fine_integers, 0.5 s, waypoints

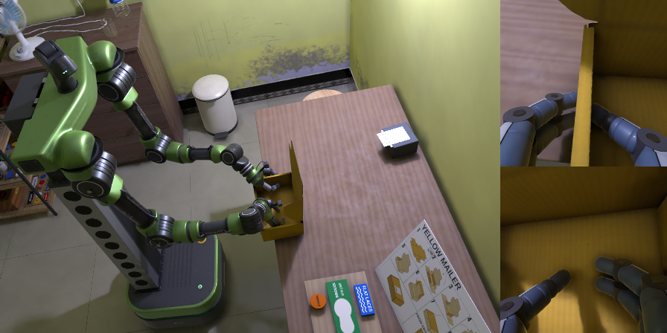R 605 -119 787, 44 26 -86, 16 -96 -21, 25, tips 0 -22 146, 12 21 147, -12 19 145. L 610 41 791, 69 10 -72, 8 -99 -6, 4, tips 0 11 143, 12 -10 145, -12 -9 144. Base. Camera 704 -1132 2339, -10 63 -77, 99 -4 -16
60506,-11886,78703,-28135,-1551,-6794,2523,0,-2238,14576,1151,2066,14663,-1151,1923,14520,61043,4139,79076,-28326,-802,-11420,419,0,1149,14261,1151,-1038,14477,-1152,-922,14407,0,0,0

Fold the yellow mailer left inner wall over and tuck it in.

60398,-11946,77409,-28105,-1502,-6650,4198,0,-2266,14583,1152,2102,14674,-1151,5150,15012,61118,4223,77755,-27760,-589,-12325,0,0,150,13905,1151,-358,14186,-1151,-278,14213,2,2,1
